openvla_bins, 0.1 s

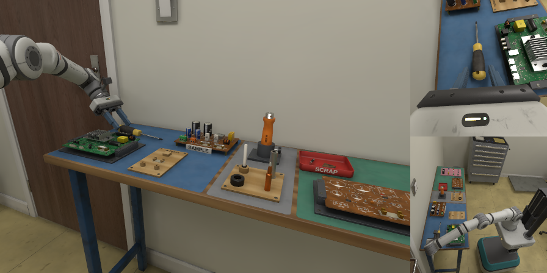R -318 -46 891, 62 78 -5, -44 30 -85, 46. Base. Camera 294, 2 -94 -33

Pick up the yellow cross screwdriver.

129 131 129 128 128 128 107 128 128 128
